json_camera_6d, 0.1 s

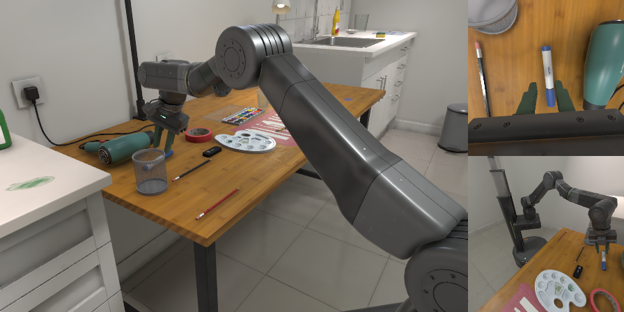R -212 -29 1011, -28 82 51, -86 -45 25, 29. Camera 457, -1 -91 -42
{"arm": {"position": [-0.212, -0.029, 1.011], "rotation": [-0.433, 0.367, -0.823, -0.858, -0.447, 0.252], "gripper": 0.029}}

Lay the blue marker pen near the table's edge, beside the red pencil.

{"arm": {"position": [-0.221, -0.027, 1.024], "rotation": [-0.428, 0.380, -0.820, -0.859, -0.454, 0.238], "gripper": 0.029}}
